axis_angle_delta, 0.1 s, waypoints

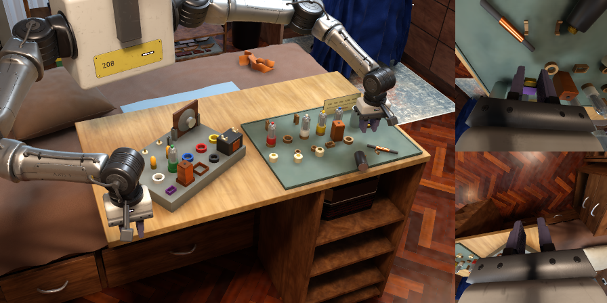R 580 -234 980, 0 0 -100, -25 -97 0, 25. L 460 644 856, -4 2 -100, -38 -93 -1, 25. Base. Camera 1344 -492 1829, -65 43 -62, 54 84 1

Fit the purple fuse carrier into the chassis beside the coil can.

right position: 0.0 -0.1 0.0
left position: -0.9 -7.7 2.7; rotation: 0.17 0.65 0.74 16.9; gripper: 0.0
base: 0.0 0.0 0.0
